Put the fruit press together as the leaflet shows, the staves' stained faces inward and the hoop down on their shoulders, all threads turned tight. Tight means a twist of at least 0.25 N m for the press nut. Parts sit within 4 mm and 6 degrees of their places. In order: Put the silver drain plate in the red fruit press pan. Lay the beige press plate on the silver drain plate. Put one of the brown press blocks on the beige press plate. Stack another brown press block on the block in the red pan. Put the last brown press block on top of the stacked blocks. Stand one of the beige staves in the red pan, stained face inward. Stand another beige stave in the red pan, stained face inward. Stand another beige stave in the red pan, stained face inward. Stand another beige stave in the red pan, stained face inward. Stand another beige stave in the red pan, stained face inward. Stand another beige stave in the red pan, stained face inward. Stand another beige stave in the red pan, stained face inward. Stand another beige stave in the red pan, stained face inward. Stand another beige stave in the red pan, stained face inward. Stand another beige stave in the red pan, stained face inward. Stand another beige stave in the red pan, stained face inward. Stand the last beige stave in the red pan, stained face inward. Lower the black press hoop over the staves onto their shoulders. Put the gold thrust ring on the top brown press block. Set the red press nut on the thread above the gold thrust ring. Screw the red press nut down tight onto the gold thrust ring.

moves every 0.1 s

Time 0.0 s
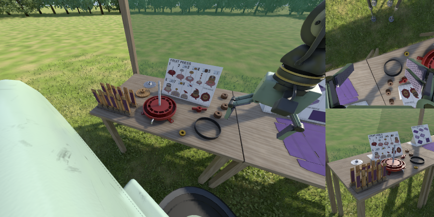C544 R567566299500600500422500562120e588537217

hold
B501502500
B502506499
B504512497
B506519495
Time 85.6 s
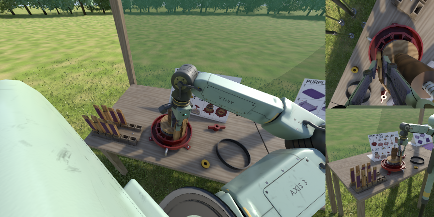C544 R518604326499600500473499596015e593559277

hold
hold
R493498498
R482495496
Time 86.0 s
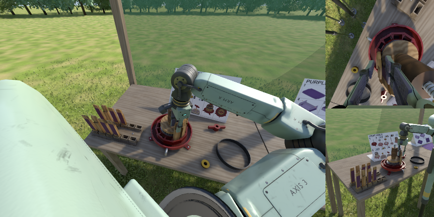C544 R517603326499600500473500596028e592558278

R467490495
R455486497
R449483502500501500500
R448481508500502500500
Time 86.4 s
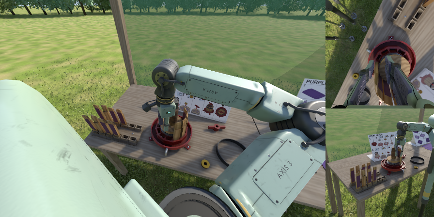C544 R501598325500600500474500596028e583550290

R449482515500505501500
R449484520500509501500
R450487524500513500500e455494539
R451490526500514500500e454500538
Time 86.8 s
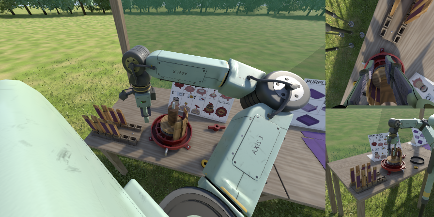C544 R480591333500600500485500599028e565543305

R451495528500515501500
R452497529501515501500e453500528
R452501530501515500500e452510529
R453506530501514500500e451510525
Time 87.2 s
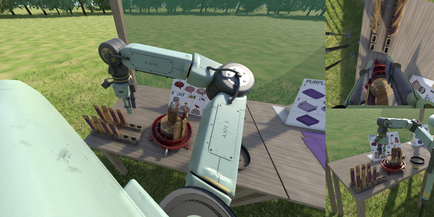C544 R462590343500600500503500600028e545544319

R454512530501514500500
R455517529501513501500
R464522524501510501500
R476526517
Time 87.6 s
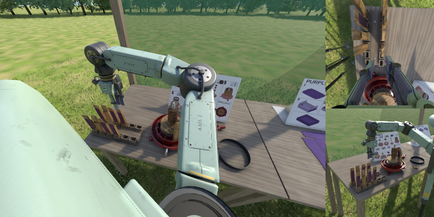C544 R442596355500600499523501597028e526547325

R488528510501502500500
R497529504
R500527501
R501523500
